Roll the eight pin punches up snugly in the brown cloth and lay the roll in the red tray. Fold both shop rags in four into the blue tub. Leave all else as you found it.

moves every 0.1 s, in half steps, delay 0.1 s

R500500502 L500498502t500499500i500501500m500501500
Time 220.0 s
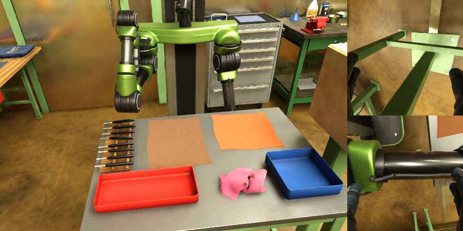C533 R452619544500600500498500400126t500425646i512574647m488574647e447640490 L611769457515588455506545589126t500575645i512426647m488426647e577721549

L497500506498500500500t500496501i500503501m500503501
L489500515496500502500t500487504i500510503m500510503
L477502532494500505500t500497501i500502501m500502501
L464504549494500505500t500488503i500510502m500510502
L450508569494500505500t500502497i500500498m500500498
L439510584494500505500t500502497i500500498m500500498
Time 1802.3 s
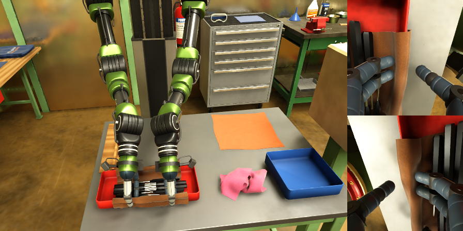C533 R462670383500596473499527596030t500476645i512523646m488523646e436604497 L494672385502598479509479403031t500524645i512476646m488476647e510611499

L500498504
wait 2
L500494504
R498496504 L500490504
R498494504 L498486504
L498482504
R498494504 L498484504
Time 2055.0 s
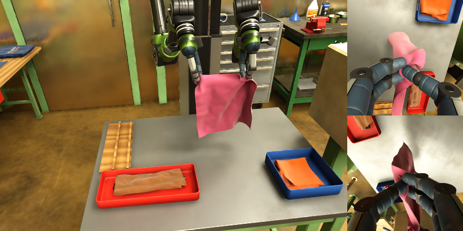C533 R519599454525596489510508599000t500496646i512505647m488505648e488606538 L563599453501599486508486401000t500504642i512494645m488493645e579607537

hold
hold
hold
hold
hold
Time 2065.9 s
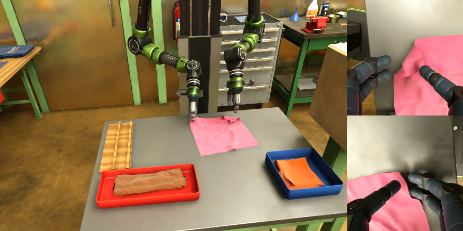C533 R519675507498596471508529595013t500484645i512514646m488514646e452607587 L567663509500600500507500400041t500530646i512472647m488472647e607604603

R497490510512498499500t500490500i500510500m500511500 L504496496500498500500
R497486508512498499500t500496500i500504500m500505500 L504494496500498500500
R498470504516494499500t500490500i500510500m500510500 L506494495
R502456498518490498500t500496500i500504500m500504500 L506494495500498500500i500499500
R503444492520488500500t500493500i500508500m500508500 L505496494
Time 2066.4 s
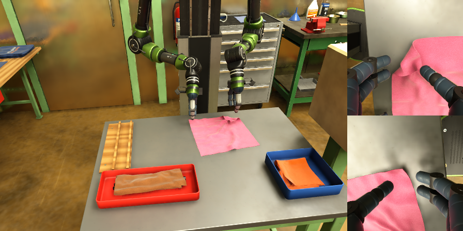C533 R518672509499598480506520598036t500472645i512526646m488526646e453607589 L568662508500600500508500400043t500531646i512471647m488471647e606604602

R507440487520488500500 L505496492500498500500t500501500i500499500m500499500
R508450477518488500500 L505494488500496500500i500499500
R509462465514488501500t500498500i500502500 L506494481500494500500t500502500i500498500m500498500
R510474449510488501500 L508492471502494500500
R510480433508488501500i500501500 L509492461502494500500
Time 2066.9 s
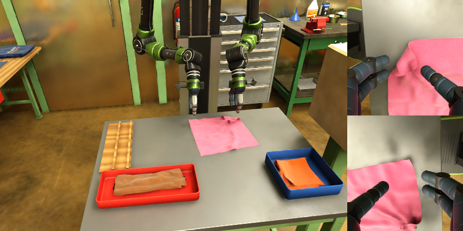C533 R520662505500600492497508600047t500467645i512532646m488532646e459608589 L569661505500600500510500401045t500532646i512469647m488470647e604605602

R511484421508488499500 L510492455502494500500
R512486413508490499500t500499500m500501500 L510492449500494500500t500501500i500499500m500499500
R510488413506490499500 L510492451500494500500
R511490421506490501500 L510492455500494500500t500501500i500498500m500498500
R509492437506488501500 L507492463502494500500i500499500
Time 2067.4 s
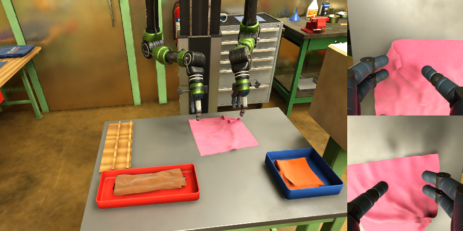C533 R522660489500600498490502599049t500466645i512532646m488533646e471612580 L571660496499600501514501401048t500533646i512468647m488468647e598608595

R506494453506488501500 L506494473502494500500
R502496474 Lt500501500
hold
L500498500
R500498502
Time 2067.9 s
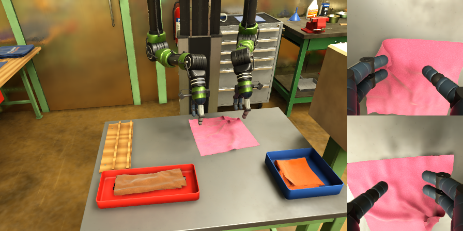C533 R523659481499600502484498599049t500466645i512532646m488533646e477612572 L572659492499600502517502402050t500534646i512467647m488467647e595609590

hold
hold
R502508498 L500508500
R504518496 L502518500498498500500t500499500i500501500m500501500
R507534491 L504532500
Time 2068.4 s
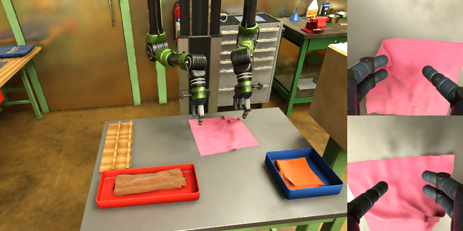C533 R523659481500600501484499599049t500466645i512532646m488533646e477612572 L572660491499600502517502402050t500534646i512467647m488467647e595609590

R511546489 L506546499
R513556485 L506556497t500499500
R513560485 L506562497500498500500t500498500i500501500m500502500
R511558487 L506558495t500499500m500501500
R507550491 L504550498
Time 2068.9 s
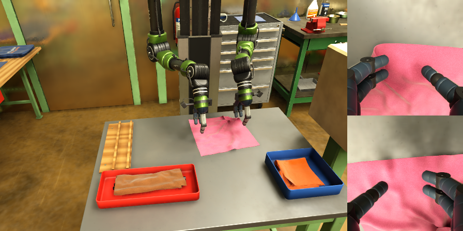C533 R525669478499600502484498599049t500466645i512532646m488533646e478612569 L573669491499600502519502402047t500532646i512468647m488469647e595609590

R506538495 L502538500
R502530498 L500530502
R500522502 L500524504
R498518502 L500520502
R498514502 L500514502
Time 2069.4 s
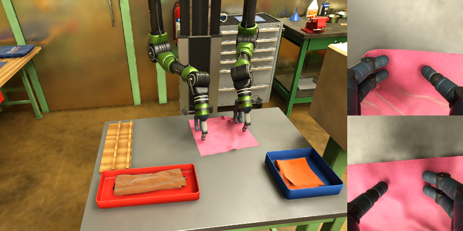C533 R526677477500600501484498599049t500466645i512532646m488533646e479612567 L574677490499600502519502402046t500532646i512469647m488469647e594610589

L500510502
R500504500
hold
Lm500500499
L500506502t500499500m500501499
Rt500506499i500496499m500495499 Lt500495499i500504499m500505499
Rt500511498i500491499m500491499 Lt500490498i500508499m500508499
